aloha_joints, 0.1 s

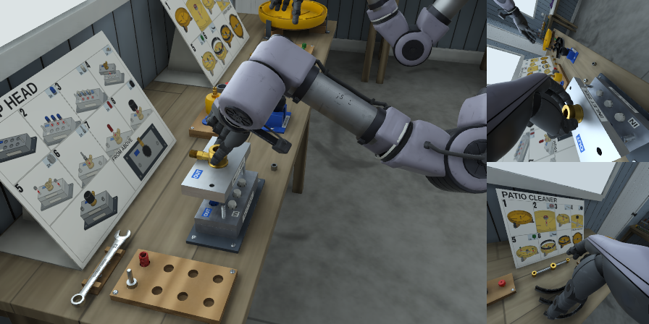R joints 25 -7 123 153 106 -139, 553 -177 1076, 28 18 -94, 63 -78 3, 96, tips 15 -12 123, 26 105 124, 5 106 125, -16 106 122, -40 102 103. L joints 24 42 94 78 -86 -89, 559 402 1000, 50 0 -87, 0 100 1, 25, tips 15 -27 124, 22 -67 125, 5 -67 125, -12 -42 56, -28 -39 52. Torso joints 569. Base. Camera 340 1052 1474, 21 -78 -59, -97 -26 0
[0.417, 0.726, 1.647, 1.363, -1.507, -1.561, 0.26, 0.015, -0.027, 0.124, 0.022, -0.067, 0.125, 0.005, -0.067, 0.125, -0.012, -0.042, 0.056, -0.028, -0.039, 0.052, 0.441, -0.124, 2.143, 2.672, 1.857, -2.431, 1.00, 0.015, -0.012, 0.123, 0.026, 0.105, 0.124, 0.005, 0.106, 0.125, -0.016, 0.106, 0.122, -0.040, 0.102, 0.103, 0.569, 0.000, 0.000, 0.000]

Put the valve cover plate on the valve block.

[0.344, 0.780, 1.704, 1.419, -1.450, -1.549, 0.11, 0.019, -0.065, 0.107, 0.020, -0.046, 0.118, 0.005, -0.046, 0.116, -0.011, -0.041, 0.056, -0.027, -0.039, 0.052, 0.441, -0.128, 2.141, 2.667, 1.852, -2.432, 1.00, 0.015, -0.012, 0.123, 0.026, 0.105, 0.124, 0.005, 0.106, 0.125, -0.016, 0.106, 0.122, -0.040, 0.102, 0.103, 0.570, 0.000, 0.000, 0.000]
